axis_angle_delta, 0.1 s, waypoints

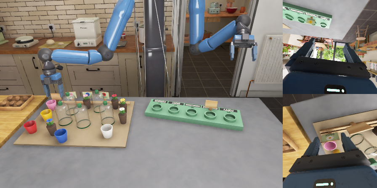R 192 -704 968, 10 -3 -99, 35 94 0, 70. L 462 283 1142, 64 -37 -67, 50 87 0, 94. Base. Camera 1232 -470 1487, -84 22 -50, 27 96 -4

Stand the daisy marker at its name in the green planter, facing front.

right position: 0.0 0.0 -0.4; rotation: -1.00 -0.05 0.01 0.1; gripper: 5.0
left position: 0.0 -0.1 0.0; rotation: 0.71 0.49 0.50 0.5
base: 0.0 0.0 0.0
